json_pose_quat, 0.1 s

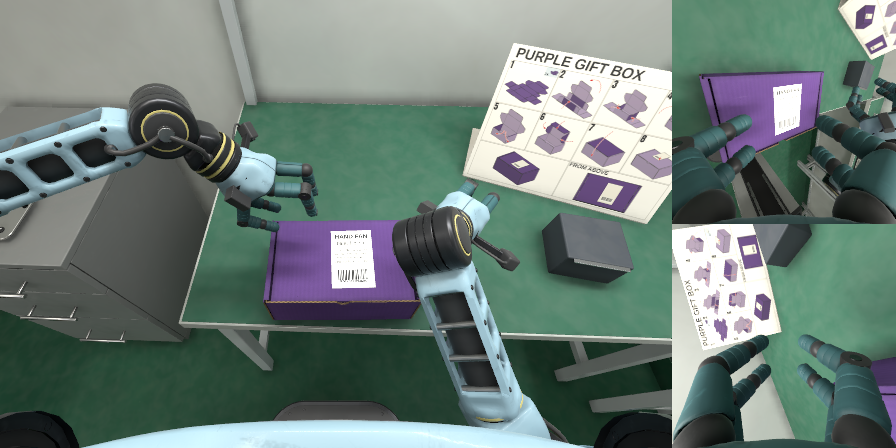R 431 -218 192, 59 -52 -62, -47 40 -79, 30, tips 19 -23 131, 19 23 131, -19 23 131, -19 -23 131. L 420 65 218, 2 -58 -82, -1 -82 58, 60, tips 19 38 120, 19 -38 120, -19 -39 121, -19 38 120. Base. Head 0 57. Camera 123 1 641, 54 0 -84, 0 -100 0
{"right": {"position": [0.431, -0.218, 0.192], "rotation": [0.180, -0.374, 0.818, -0.399], "gripper": 0.030, "thumb": [0.019, -0.023, 0.131], "index": [0.019, 0.023, 0.131], "middle": [-0.019, 0.023, 0.131], "ring": [-0.019, -0.023, 0.131]}, "left": {"position": [0.420, 0.065, 0.218], "rotation": [0.303, 0.953, -0.002, 0.013], "gripper": 0.060, "thumb": [0.019, 0.038, 0.120], "index": [0.019, -0.038, 0.120], "middle": [-0.019, -0.039, 0.121], "ring": [-0.019, 0.038, 0.120]}, "base": [0.000, 0.000, 0.000], "head": [0.002, 0.996]}

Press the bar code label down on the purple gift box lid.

{"done": true}
